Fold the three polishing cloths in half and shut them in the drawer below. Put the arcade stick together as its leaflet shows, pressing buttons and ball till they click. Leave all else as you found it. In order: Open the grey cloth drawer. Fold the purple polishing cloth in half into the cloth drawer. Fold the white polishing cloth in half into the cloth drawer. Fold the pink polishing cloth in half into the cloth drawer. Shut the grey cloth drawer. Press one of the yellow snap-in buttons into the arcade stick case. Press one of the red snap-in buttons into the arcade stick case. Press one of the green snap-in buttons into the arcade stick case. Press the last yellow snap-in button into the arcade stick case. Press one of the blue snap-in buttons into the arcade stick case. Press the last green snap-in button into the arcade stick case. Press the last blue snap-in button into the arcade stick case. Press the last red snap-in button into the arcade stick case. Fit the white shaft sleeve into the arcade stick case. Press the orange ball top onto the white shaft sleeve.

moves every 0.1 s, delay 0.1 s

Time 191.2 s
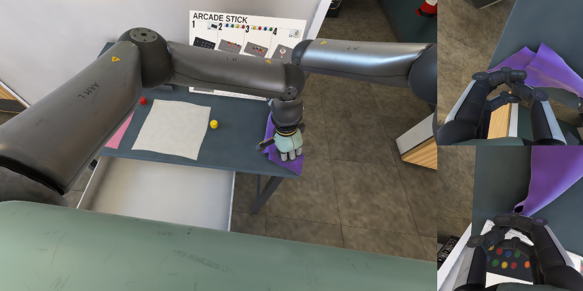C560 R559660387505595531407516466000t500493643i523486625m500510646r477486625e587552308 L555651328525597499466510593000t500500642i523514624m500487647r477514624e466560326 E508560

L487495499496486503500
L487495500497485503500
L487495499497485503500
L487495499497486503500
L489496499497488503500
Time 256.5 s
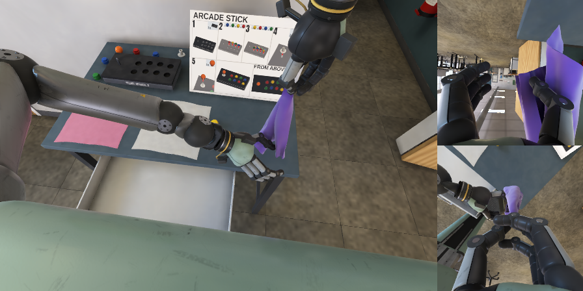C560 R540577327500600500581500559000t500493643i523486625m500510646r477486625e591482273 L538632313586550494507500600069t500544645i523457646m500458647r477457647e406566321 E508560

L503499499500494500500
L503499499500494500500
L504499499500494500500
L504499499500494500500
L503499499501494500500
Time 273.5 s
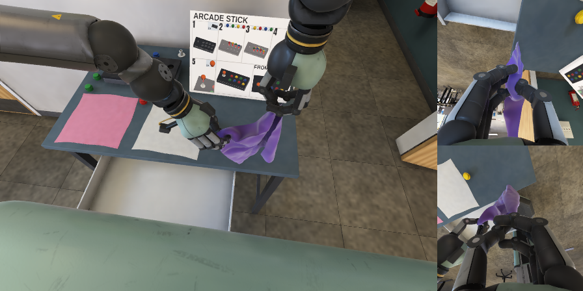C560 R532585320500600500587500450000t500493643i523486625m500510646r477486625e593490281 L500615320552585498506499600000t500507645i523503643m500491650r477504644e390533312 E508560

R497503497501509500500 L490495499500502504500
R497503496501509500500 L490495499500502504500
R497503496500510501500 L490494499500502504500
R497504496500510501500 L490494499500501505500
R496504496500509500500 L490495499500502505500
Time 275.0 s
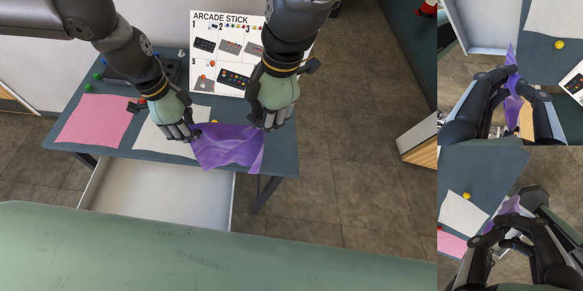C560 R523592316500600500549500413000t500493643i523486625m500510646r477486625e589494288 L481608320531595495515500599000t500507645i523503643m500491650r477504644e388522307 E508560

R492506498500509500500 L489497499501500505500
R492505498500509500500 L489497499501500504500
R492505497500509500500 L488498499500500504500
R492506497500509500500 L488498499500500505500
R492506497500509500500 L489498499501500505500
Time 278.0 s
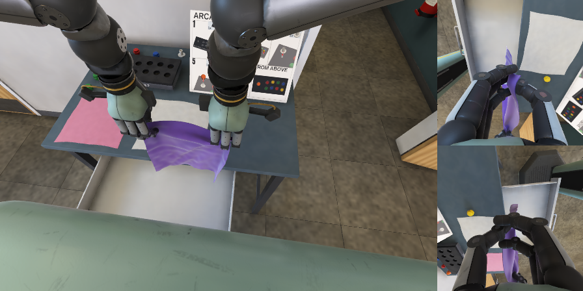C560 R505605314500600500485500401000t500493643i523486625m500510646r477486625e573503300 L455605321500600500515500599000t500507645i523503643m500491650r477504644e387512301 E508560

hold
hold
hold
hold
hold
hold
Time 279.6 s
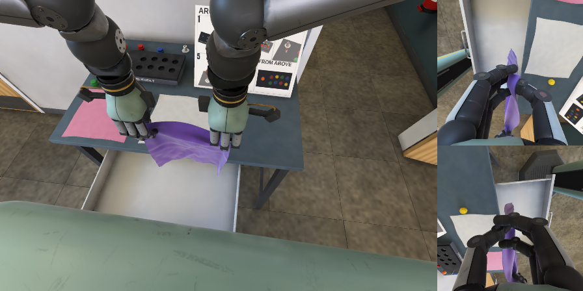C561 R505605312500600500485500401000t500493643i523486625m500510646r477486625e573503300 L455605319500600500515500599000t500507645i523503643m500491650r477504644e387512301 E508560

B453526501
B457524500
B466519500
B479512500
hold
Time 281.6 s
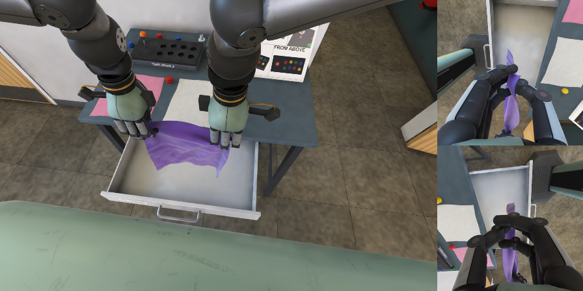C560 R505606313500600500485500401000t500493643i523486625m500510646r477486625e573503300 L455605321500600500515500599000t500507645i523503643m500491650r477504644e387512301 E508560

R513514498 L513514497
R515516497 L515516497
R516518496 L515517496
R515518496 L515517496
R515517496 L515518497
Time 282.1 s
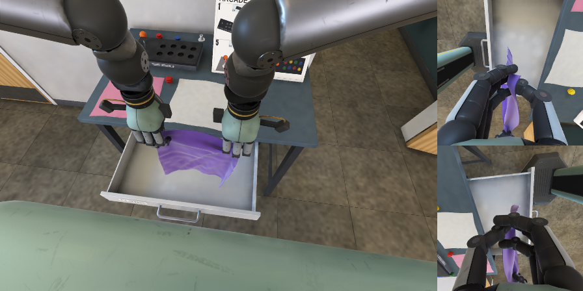C560 R512615312500600500485500401000t500493643i523486625m500510646r477486625e577508301 L462614319500600500515500599000t500507645i523503643m500491650r477504644e394514308 E508560

R515517497 L515518497
R515517497 L514517496e519505513
R515518497 L514517497e519506513
R513518498 L512518499
R509519501 L510519501
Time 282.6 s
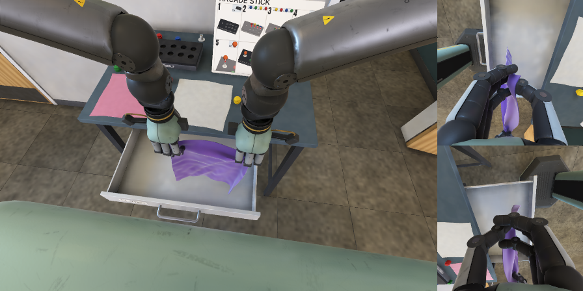C560 R520625311500600500485500401000t500493643i523486625m500510646r477486625e583514303 L470624319500600500515500599000t500507645i523503643m500491650r477504644e404518316 E508560

R505520505 L505520504
R503519508e497511505 L502519507501500500500
R502516512502500500500 L501516512
R500512516503500500500 L500512516502500500500
R501510518 L500510518503500499500
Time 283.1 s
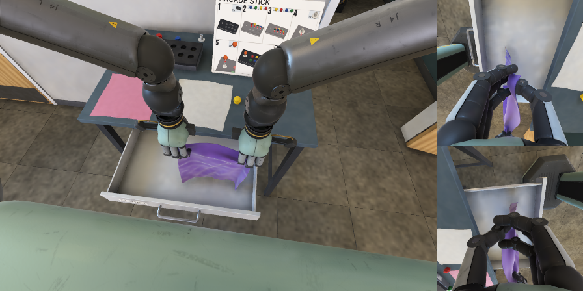C560 R522636317500600502485502401000t500493643i523486625m500510646r477486625e583522306 L472635324500600501515499599000t500507645i523503643m500491650r477504644e409526321 E508560

R501508520503500499500 L501509519503500499500
R500508521 L501509520503500500500
R500509521503500500500 L500509521503500500500
R501510519504500500500 L500510520503500499500e503505502
R502511518504500500500 L501511518504500499500
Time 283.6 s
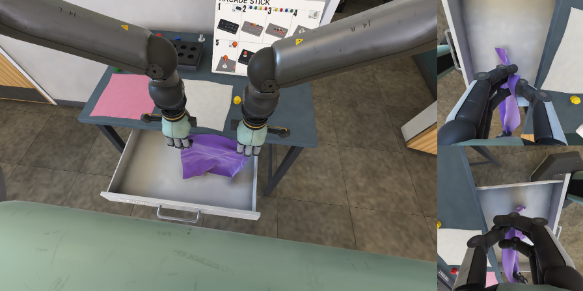C560 R523640328501600506485506401000t500493643i523486625m500510646r477486625e581525307 L472640335501600505515495599000t500507645i523503643m500491650r477504644e410529322 E508560

R502513516504501500500 L502512516505500499500
R502514515505500499500e493509504 L502514515505500500500e502516505
R503516514505500499500e492509504 L503516515505500500500e501522505
R503516515505500499500 L503516514505500499500e500519503
R502513512505500500500 L502513511504500499500
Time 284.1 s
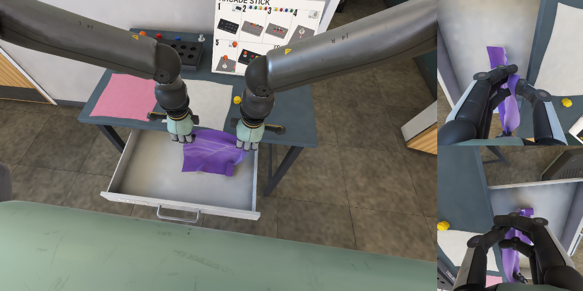C560 R524648337502599513485514402000t500493643i523486625m500510646r477486625e578530309 L474648344502599513515486598000t500507645i523503643m500491650r477504644e411535324 E508560

R502509507503500500500 L502509508504500500500
R502504503502500500500 L501504503
R501501500
L500499499
hold
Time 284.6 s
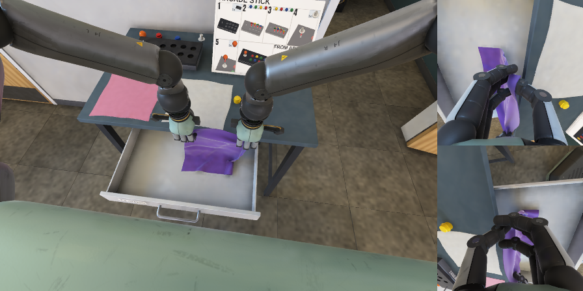C560 R524652340503598517485518403000t500493643i523486625m500510646r477486625e576533310 L474651348502598518515482597000t500507645i523503643m500491650r477504644e412539324 E508560

hold
R501493499499500500500 L501493499499500500500
R502486499497500500500 L501486499497500500500
R503480499495500501500 L500480500495500500500
R503477499494500501500 L499477500494500501500
R503476501495500501500 L500476502494500501500
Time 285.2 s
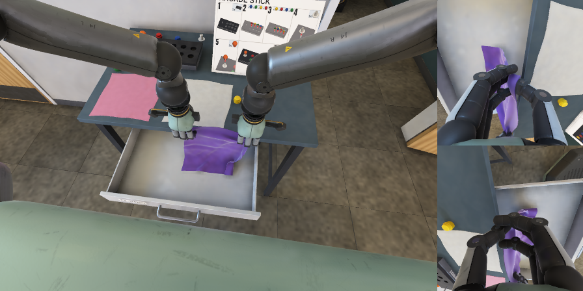C560 R525647340502599513485513402000t500493643i523486625m500510646r477486625e578529309 L474646348503599513515487598000t500507645i523503643m500491650r477504644e411536324 E508560

R504476503495500501500 L501476503495500501500
R504477506495500501500 L502476506496500501500
R503478508496500500500 L503477508496500501500
R503478508497500500500e495488498 L503478509497500501500
R503479508497500500500e496488498 L503480508497500500500
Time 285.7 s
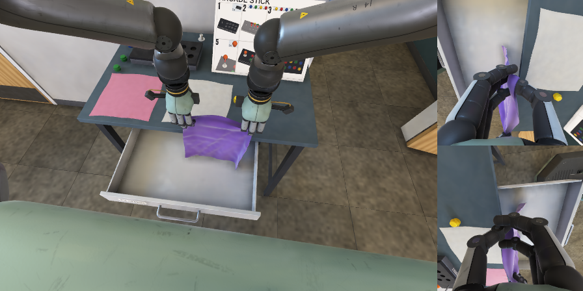C560 R526634343501600504485504401000t500493643i523486625m500510646r477486625e580523307 L474634351501600504515496599000t500507644i523503643m500491650r477504644e412529323 E508560

R503484506498500500500e497493499 L503484506498500500500
R502489504498500500500e498496499 L502489504498500501500
R501494502 L501493502
hold
hold
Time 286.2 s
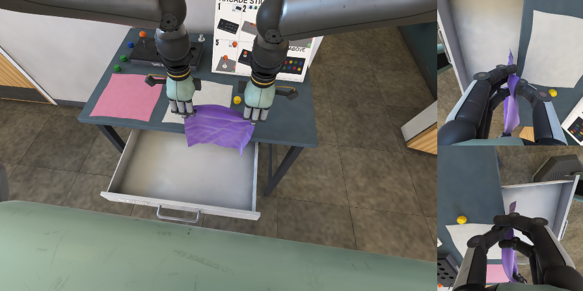C560 R527627346500600500485500401000t500493643i523486625m500510646r477486625e579519305 L475627354500600500515500599000t500507644i523503643m500491650r477504644e415526323 E508560

hold
hold
hold
R501499499
hold
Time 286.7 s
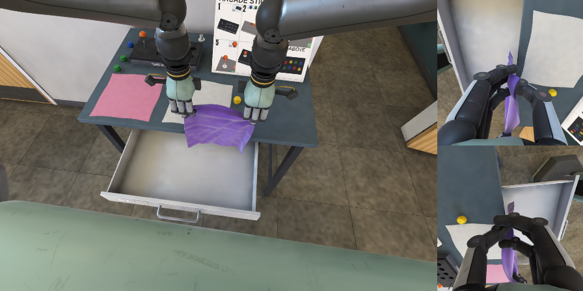C560 R527627346500600500485500401000t500493643i523486625m500510646r477486625e579519306 L475627354500600500515500599000t500507644i523503643m500491650r477504644e415526323 E508560

hold
hold
hold
hold
hold
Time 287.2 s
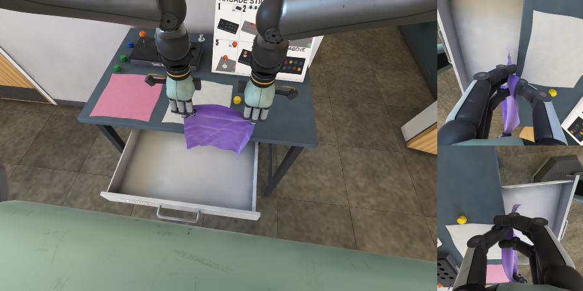C560 R527627346500600500485500401000t500493643i523486625m500510646r477486625e579519305 L475627354500600500515500599000t500507644i523503643m500491650r477504644e415526323 E508560

hold
hold
hold
hold
hold
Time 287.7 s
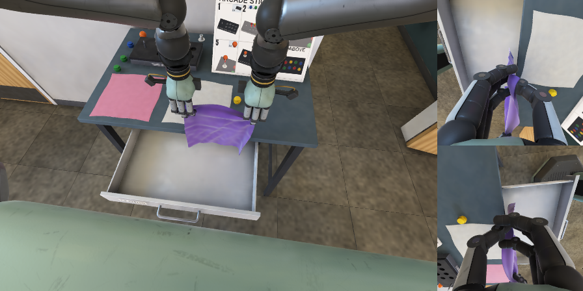C560 R527627346500600500485500401000t500493643i523486625m500510646r477486625e579519305 L475627354500600500515500599000t500507644i523503643m500491650r477504644e415526323 E508560

hold
R502506498 L501506498
R503513497 L502513497
R502516496 L501517496
R501516494 L500516495
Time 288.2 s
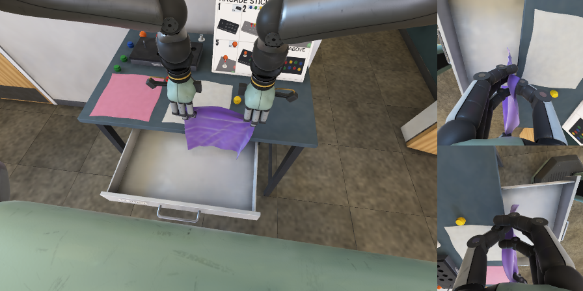C560 R528630346500600500485500401000t500493643i523486625m500510646r477486625e579521306 L476630354500600500515500599000t500507644i523503643m500491650r477504644e415527324 E508560

R498514491 L497513491
R496511487 L494511487
R493508484 L493508484e492503498
R491508482 L492507483e490501497
R491508483 L491507483
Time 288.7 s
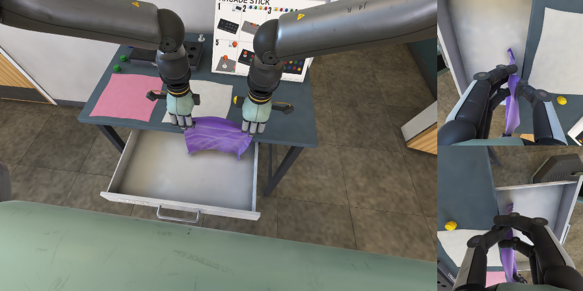C560 R525638340500600500485500401000t500493643i523486625m500510646r477486625e579525308 L473638348500600500515500599000t500507644i523503643m500491650r477504644e412531323 E508560

R492507483 L491507483
R492507483 L491507483
R491507483 L492507483
R491507483 L492507482
R491507482e495503502 L491507482
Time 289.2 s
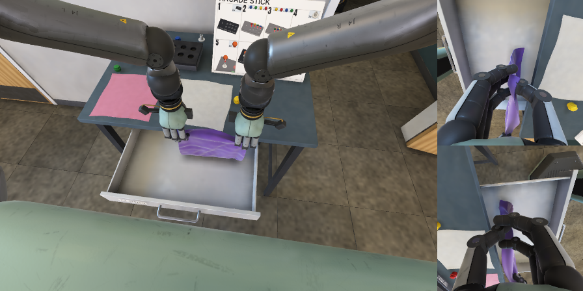C560 R521642332500600500485500401000t500493643i523486625m500510646r477486625e578528309 L469642340500600500515500599000t500507644i523503643m500491650r477504644e407533322 E508560

R491506482e494503502 L491506482
R492506483e495504502 L491506482
R492506483 L491506483
R492506483 L491506483
R493506484 L493505485
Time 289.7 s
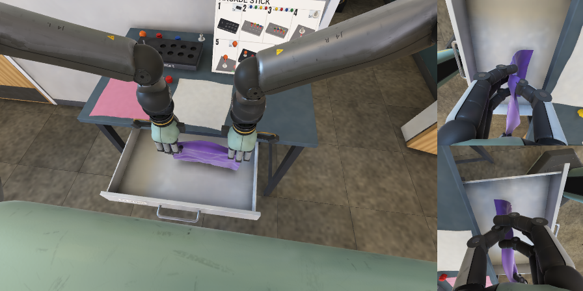C560 R516645323500600500485500401000t500493643i523486625m500510646r477486625e574530310 L463645331500600500515500599000t500507644i523503643m500491650r477504644e401536319 E508560

R494505487 L494504487
R497502492 L497502492
Le502498501
hold
hold
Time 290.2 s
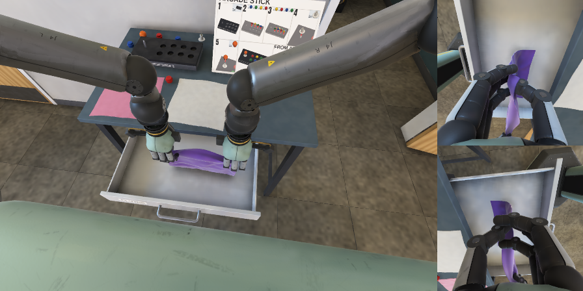C560 R513648318500600500485500401000t500493643i523486625m500510646r477486625e572532311 L461648326500600500515500599000t500507644i523503643m500491650r477504644e399537318 E508560

hold
hold
hold
hold
R501501499 L501500498
R500506496 L500505495
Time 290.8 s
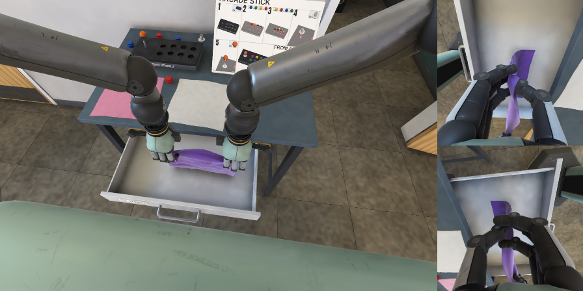C560 R513648318500600500485500401000t500493643i523486625m500510646r477486625e572532311 L461648326500600500515500599000t500507644i523503643m500491650r477504644e399537318 E508560

R498511492 L498511492e497513500
R497515489 L497515489e492521498
R497517488 L497517488
R498518488 L497519489
R499518491500500501500 L498519491
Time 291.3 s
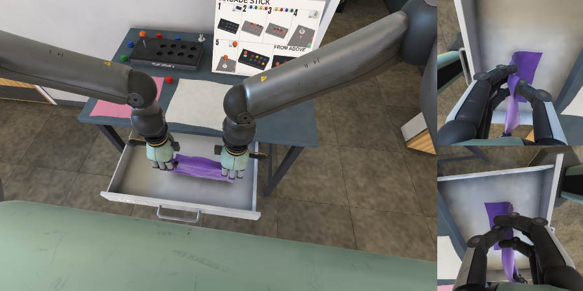C560 R512656314501600500485500401000t500493643i523486625m500510646r477486625e570537312 L459655321500600500515500599000t500507644i523503643m500491650r477504644e397544318 E508560

R500519495498501501500 L500519495498500500500
R501519500496500501500 L501519500496500500500
R502518506495500501500 L502518506494500501500
R502516511494500501500 L502515511494500501500
R503514515494500501500 L503513516494500501500
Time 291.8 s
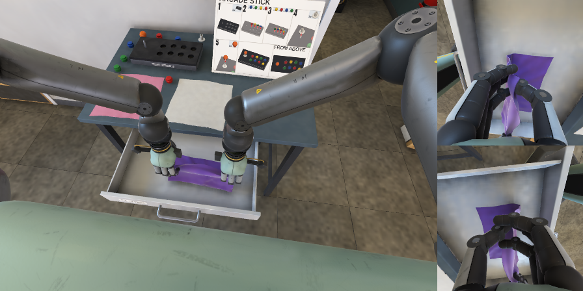C560 R511666314499600493485493401000t500493643i523486625m500510646r477486625e569546313 L459666322499600493515507599000t500507644i523503643m500491650r477504644e400551319 E508560

R504512516494500501500e495509501 L503512517494500501500
R504512516494500501500e492508501 L504511517495500501500
R503513516495500501500e493513500 L503511517495500501500
R503513516495500501500e495519499 L503513517495500501500
R503513516496500501500e495522499 L503514516496500500500
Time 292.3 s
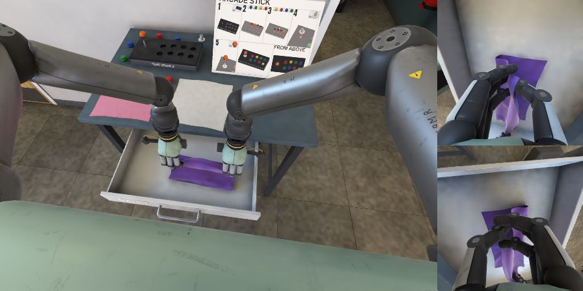C560 R513675324497598481485481403000t500493643i523486625m500510646r477486625e566554313 L461675332497598481515519597000t500507644i523503643m500491650r477504644e410556324 E508560

R504515514497500501500 L503515515497500500500
R503515512497500501500 L502514513497500501500
R502513510497500501500 L502513510497500501500
R502511506498500500500e490515498 L502511506
R501506502e495511498 L501506502500500500500
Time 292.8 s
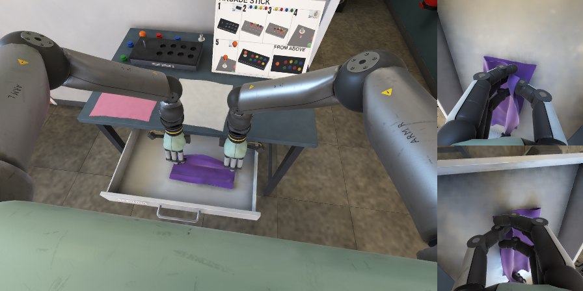C560 R514682330496597475486474404000t500493643i523486625m500510646r477486625e561563312 L462682339496597475515525596000t500507644i523503643m500491650r477504644e419562326 E508560

hold
R501499498
hold
hold
R500498495 L500497496
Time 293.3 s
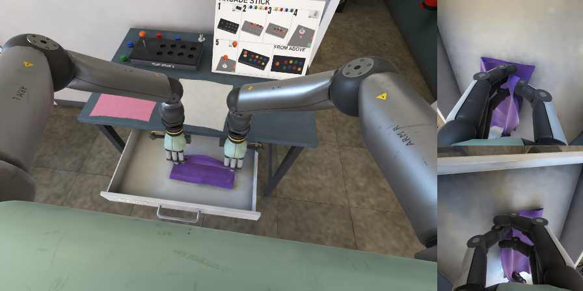C560 R514683330496597475485474404000t500493643i523486625m500510646r477486625e561564312 L462683339496597475515525596000t500507644i523503643m500491650r477504644e419562326 E508560

R500496491 L500495492
R500495490 L499494491
R499495490 L499495491
R499497491 L499498491
R500500492 L500500493
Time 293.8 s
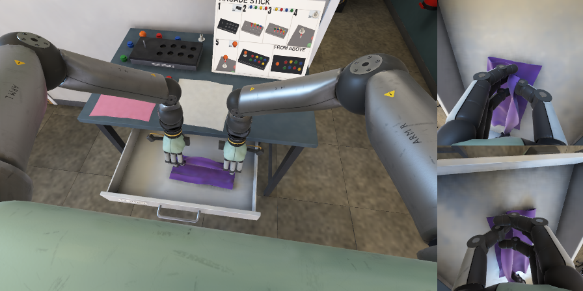C560 R513681326496597475486475404000t500493643i523486625m500510646r477486625e564562312 L461681335496597475515525596000t500507644i523503643m500491650r477504644e416561325 E508560

R500504494 L500504494
R500506495 L500506495
hold
L500500499
hold
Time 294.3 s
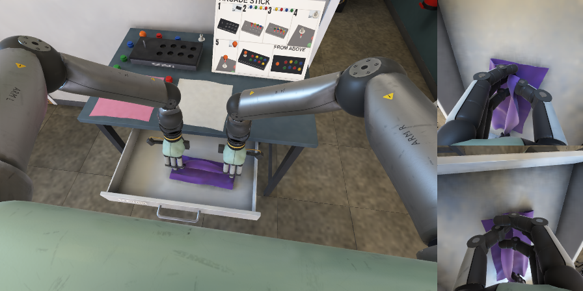C560 R513683324496597475485474404000t500493643i523486625m500510646r477486625e564564312 L461683333496597475515525596000t500507644i523503643m500491650r477504644e416563325 E508560

hold
R501500502 L501499503
R502500506501500500500 L502500507501500500500
R502500508502500500500 L502500509502500500500
R502500509 L502500509502500500500
R502500508502500500500 L502499508
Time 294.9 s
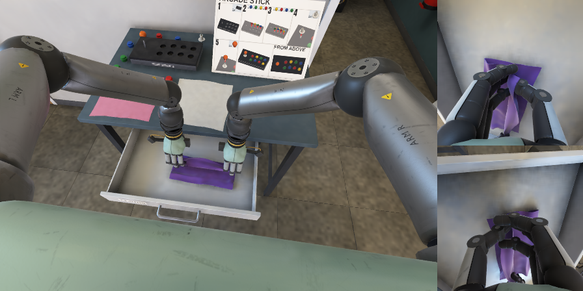C560 R513683327496597476486476404000t500493643i523486625m500510646r477486625e563564312 L461683337497597476515524596000t500507644i523503643m500491650r477504644e417563325 E508560

R502500507 L502499507501500500500
L501499504
L501499501501500500500
R501499499
R501499499 L500499499
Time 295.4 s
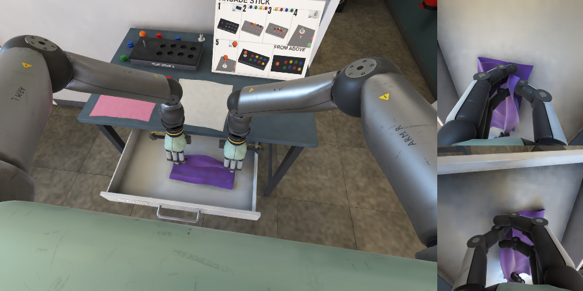C560 R514684330496597478486477404000t500493643i523486625m500510646r477486625e563564312 L462683339497597478515522596000t500507644i523503643m500491650r477504644e418563325 E508560

hold
hold
Rt500493502i500511512m500502501r500510512
Rt500487502i500525519m500507500r500525519 Lt500495497i500494502m500509495r500494502
Rt500482502i500527517m500511500r500526517 Lt500510500i500483503m500494497r500480503
Rt500485501i500524511m500512500r500527511 Lt500523501i500470503m500485498r500474503
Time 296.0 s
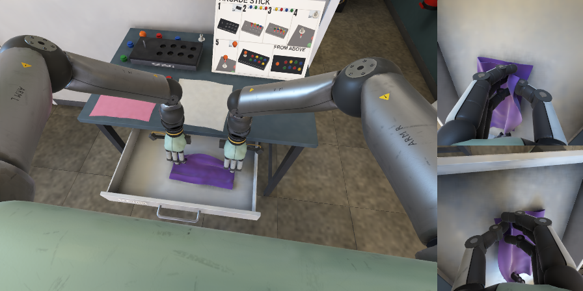C560 R514684330496597478485477404009t500486645i523500639m500513646r477500639e563564312 L462684340497597478515522596000t500506644i523501644m500491650r477501645e418563325 E508560

Rt500488500i500521505m500511500r500521505 Lt500526501i500476501m500479497r500473501
Rt500490500i500518503m500511501r500518503 Li500482500m500483499
Rt500492499i500513501m500508500r500512501 Lt500510500i500490500r500489500
hold
Rt500497500 Lr500497500
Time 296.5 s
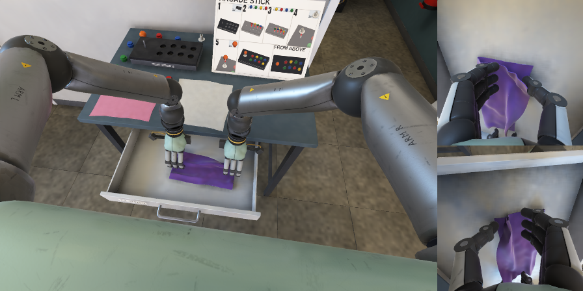C560 R514684330496597478486477404041t500470645i523528647m500529647r477528646e563564312 L462684340497597478515522596043t500531645i523472646m500471646r477472646e418563325 E508560

hold
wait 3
R501499500501500500500
L501499499501500500500
R501499500501500499500 L501499499502500500500
R501499501502500499500 Le501498500
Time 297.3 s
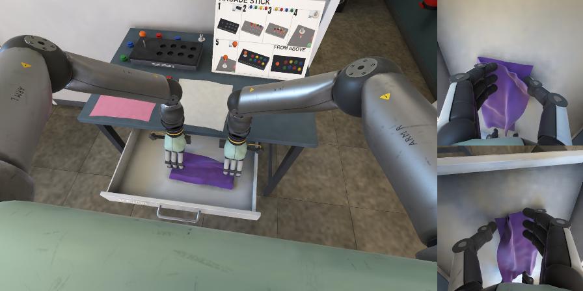C560 R514684330496598478485478403045t500467645i523530647m500530646r477530646e562564312 L462684340497598479515521597044t500532645i523470647m500470647r477469647e417563325 E508560

R501498501502500500500 L500498499501500500500
L501498499502500500500
R501499500501500500500
R501499501502500500500 L501499499501500499500
R501499501502500500500 L500499499501500499500
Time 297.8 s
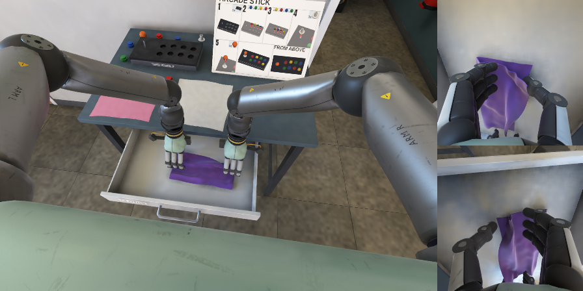C560 R514684331497598481485481403045t500467645i523530646m500530646r477530646e563563312 L462684340497598481515519597044t500532645i523470647m500470647r477469647e417562325 E508560

R501499501 L500498499502500500500
R500499500501500500500
hold
R501499499
hold
